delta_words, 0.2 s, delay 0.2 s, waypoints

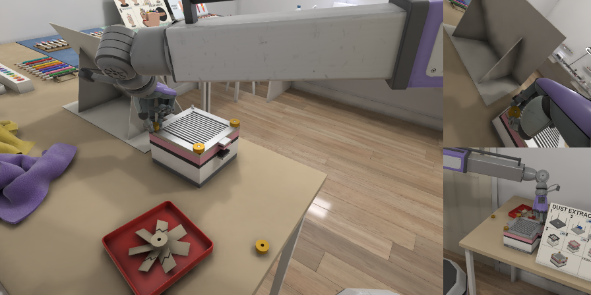R -148 341 561, 0 100 1, 21 -1 98, 16, tips 13 31 121, 24 62 123, 5 62 122, -8 28 64, -17 31 56. Base. Camera 1216, 3 58 81, 100 -5 0

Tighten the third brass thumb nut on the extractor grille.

R right 2 cw 13 close 15t505526488i497484495m500487495r500500499l501500500 B500500500
